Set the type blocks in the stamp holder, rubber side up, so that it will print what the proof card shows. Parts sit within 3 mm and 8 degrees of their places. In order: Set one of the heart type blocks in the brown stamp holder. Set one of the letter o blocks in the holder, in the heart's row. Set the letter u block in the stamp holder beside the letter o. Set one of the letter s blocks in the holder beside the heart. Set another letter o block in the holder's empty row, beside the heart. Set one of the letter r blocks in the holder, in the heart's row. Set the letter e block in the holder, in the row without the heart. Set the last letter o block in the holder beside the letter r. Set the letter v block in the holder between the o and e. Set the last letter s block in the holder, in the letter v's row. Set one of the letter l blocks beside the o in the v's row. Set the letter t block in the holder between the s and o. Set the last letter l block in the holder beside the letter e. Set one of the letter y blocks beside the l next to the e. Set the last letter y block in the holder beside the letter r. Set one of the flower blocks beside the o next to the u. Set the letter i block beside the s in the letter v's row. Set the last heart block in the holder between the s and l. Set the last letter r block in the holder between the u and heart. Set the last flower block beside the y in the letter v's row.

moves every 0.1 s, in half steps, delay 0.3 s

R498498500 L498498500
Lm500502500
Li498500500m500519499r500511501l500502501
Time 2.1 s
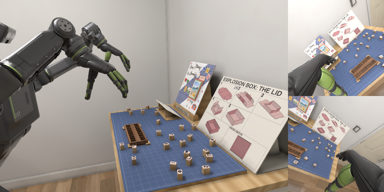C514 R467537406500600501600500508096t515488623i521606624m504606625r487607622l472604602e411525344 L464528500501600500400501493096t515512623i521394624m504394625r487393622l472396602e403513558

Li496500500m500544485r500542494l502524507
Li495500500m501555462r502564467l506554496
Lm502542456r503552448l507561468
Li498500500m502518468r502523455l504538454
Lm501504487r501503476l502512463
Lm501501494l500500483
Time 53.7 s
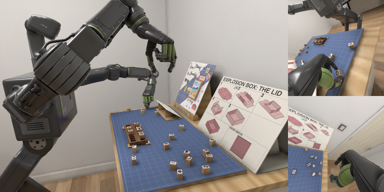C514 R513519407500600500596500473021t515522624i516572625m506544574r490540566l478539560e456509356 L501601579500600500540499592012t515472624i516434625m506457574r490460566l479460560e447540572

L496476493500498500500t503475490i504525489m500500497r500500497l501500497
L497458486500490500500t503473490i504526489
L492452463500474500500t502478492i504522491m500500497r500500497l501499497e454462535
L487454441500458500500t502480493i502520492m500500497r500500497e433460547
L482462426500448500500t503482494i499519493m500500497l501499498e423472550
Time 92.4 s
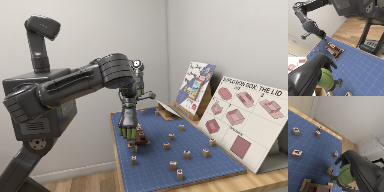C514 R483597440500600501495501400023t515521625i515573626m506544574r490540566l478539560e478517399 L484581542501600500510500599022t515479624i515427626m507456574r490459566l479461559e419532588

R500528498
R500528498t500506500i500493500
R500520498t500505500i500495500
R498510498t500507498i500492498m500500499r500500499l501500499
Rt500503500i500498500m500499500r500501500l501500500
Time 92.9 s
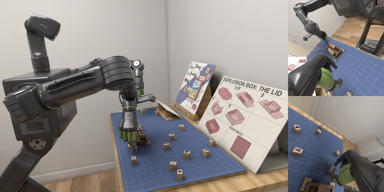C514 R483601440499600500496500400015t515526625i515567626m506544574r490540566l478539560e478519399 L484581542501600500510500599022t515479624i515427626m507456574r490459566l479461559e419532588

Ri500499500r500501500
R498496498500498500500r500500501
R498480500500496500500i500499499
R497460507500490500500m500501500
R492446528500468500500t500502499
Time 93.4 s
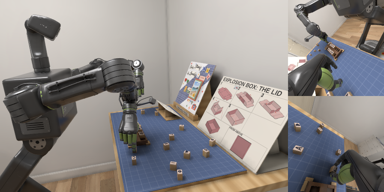C514 R483603440499600500496500400010t515529625i515564626m506543574r490541566l479539560e479521400 L484581543501600500510500599022t515479624i515427626m507456574r490459566l479461559e419532588

R487446552500444500500
R485466571500422500500t500503499i500498500
R483486582500410500500
R482496586500406500500t500504499i500496499r500500499e491484553
R482498586502406500500t501508498i501492498m500500497r500500497l500500498
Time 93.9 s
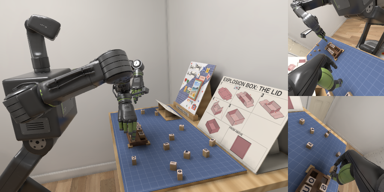C514 R481592451499600500535500406010t515530624i515564625m506544575r490540566l479539560e477514406 L484581543501600500510500599022t515479624i515427626m507456574r490459566l479461559e419532588

R482498586502406500500t501506498i501494498l500500497
R482498586502406500500m500500497r500500497e505522515
R481498584502408500500t500505499m500500497r500500497l500500497e509528504
R484500577500412502500t500508498i501493498m500500497r500500497e513538495
R489502560500434500500t501511497i502489497m500500497r500500497l501501498e512534497
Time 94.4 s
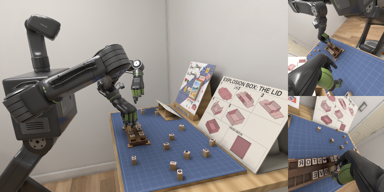C514 R477592472499600500592501460009t515530624i515563625m506544572r490540564l479539558e475511416 L484581543501600500510500599022t515479624i515427626m507456574r490459566l479461559e419531588

R494504536502458500500t501512497m500500497r500500497l501501498
R495502515504480499500m500500497l501501498
R498500502502494500500i501490497m500500497r500501497l500500498
R500498498t501510497m500500497l500501498
Rt501509498i500491498m500500497
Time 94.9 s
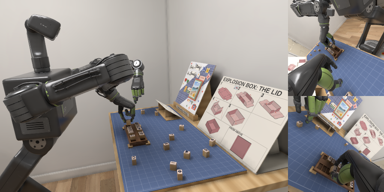C514 R474592489499600499598501521008t515531624i516563625m507544568r490540559l479540554e477518416 L484581543501600500510500599022t515479624i515427626m507456574r490459566l479461559e419531588

R498500498t501508498i501492498r499501499l500501499
R498512498500504500500i501492498m500501498e507524503
R498524498t501506499i501493498m500501500r499502499e511548504
R498526498500504500500t501505499i501495498m500500501r500501500e508548508
R498524498t501504499m500499503r500500502l500500501e506538507
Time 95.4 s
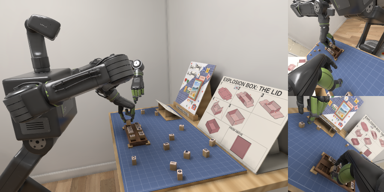C514 R474593489499600500598501522008t515531624i515564625m507544563r490541557l479541552e477519416 L484581543501600500510500599022t515479624i515427626m507456574r490459566l479461559e419532588

R497520497i500497499m500499503l500499502e503534505
R497516497t500506499i500494499m500499503r500500503e504528499
R497508497t501511497i501490497m500500501r500500501e502518500
R500502498t501512497i502488497m500501498r500501499l500501499e500508502
Rt501510497i502490497m500501498r500501497
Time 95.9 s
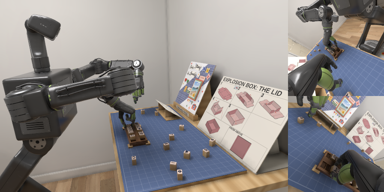C514 R473600489499600499598501519009t515530624i515564625m507544566r490542558l478541553e479529417 L484581543501600500510500599022t515479624i515427626m507456574r490459566l479461559e419532588

Rt500508498i501491498m500501498l500501498
Rt500506499i500494499
R498498498t500502500i500498500r500500501l500500501
R500496498t500499500i500501500m500500501
R499490496t500497500i500503500
R499480496t500495500i500505500
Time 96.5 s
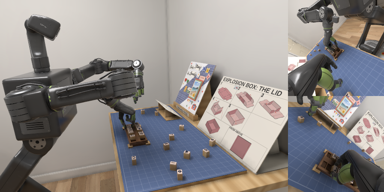C514 R473601489499600500598501519009t515531624i515563625m507545564r490543557l478542551e480532416 L484581543501600500510500599022t515479624i515427626m507456574r490459566l479461559e419532588

R505470493t500491500i500508500m500500502r500498503l501498503
R518466488t500493500i500505500m500499506r500498504l500499503
R549474471500504500500t500496500i500503500m500499508r500499502l501498505
R578488454500506500500r500500502l501499504
R598496444500508500500m499500504r500500502
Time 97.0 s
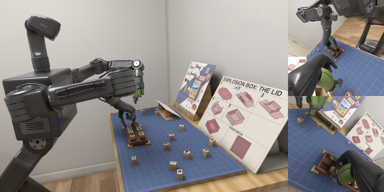C514 R474597488499600499598501519017t515525625i515569626m507545565r490542559l478541553e480529415 L484581543501600500510500599022t515479624i515427626m507456574r490459566l479461559e419532588

R608496440502508500500
R607496438502508500500r500500502l500500501
R605498438500508500500r500500502
R604500441500508500500r500500502
R596502444502506498500
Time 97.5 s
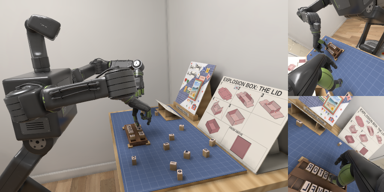C514 R496594477499600500599501514022t515521625i515572626m506544574r490541563l479539559e480528399 L484581542501600500510500599022t515479624i515427626m507456574r490459566l479461559e419532588

R573512458502504498500r500499501
R545520472500504500500
R519514486
R503504495
hold
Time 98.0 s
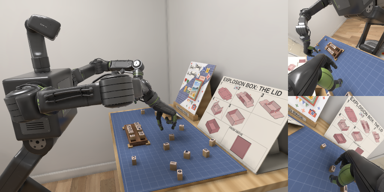C514 R522595463499600501600501508022t515521625i515572626m506544574r490541565l478539560e479530387 L484581542501600500510500599022t515479624i515427626m507456574r490459566l479461559e419532588

hold
R498512498502498498500t500506500i500495500
R498526500
R498528498t500506500i500494500
R500518498t500505500i500494500
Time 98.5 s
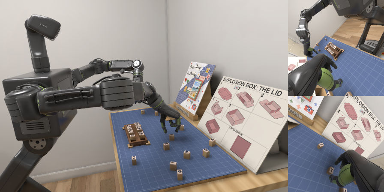C514 R525597462499600500600501507022t515521625i515572626m506544574r490540566l478539560e479532387 L484581543501600500510500599022t515479624i515427626m507456574r490459566l479461559e419532588

R498510498t501508498i501491498
Rt500502500i500497500
Rt500507498i500492498m500500499r500501499l500500499
R498494498t500511497i501488497m500500497r500500497l501500497
R494476501500498500500t501511497
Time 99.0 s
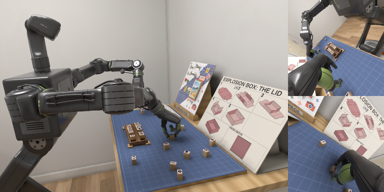C514 R525603462499600501600501508010t515529624i516564626m506544574r490540566l478539560e479535387 L484581543501600500510500599022t515479624i515427626m507456574r490459566l479461559e419532588

R483456508t501509498i502490497m500500497r500500497l501501497
R454444524500498500500t501507498i501493498m500500497r500500497l501501497
R424446545500494500500t501505499i501495499m500500497r500500497
R401466561500492500500t500504499i500496499m500500497r500501498l500500498
R390488567500492500500t500503499i500497499
